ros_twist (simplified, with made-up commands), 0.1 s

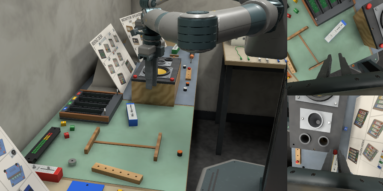R 639 -115 938, 0 0 -100, 99 17 0, 16. L 445 379 963, 0 0 -100, -16 -99 0, 26. Base. Camera 76 1471 1451, 31 -85 -42, -94 -35 1

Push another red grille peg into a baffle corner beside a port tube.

right_twist: {linear: {x: -0.007, y: -0.005, z: -0.003}, angular: {x: 0.00, y: 0.00, z: 0.00}}
right_gripper: {position: 0.000}
left_twist: {linear: {x: 0.000, y: 0.000, z: 0.000}, angular: {x: 0.00, y: 0.00, z: 0.00}}
left_gripper: {position: 0.026}
cmd_vel: {linear: {x: 0.000, y: 0.000}, angular: {z: 0.00}}
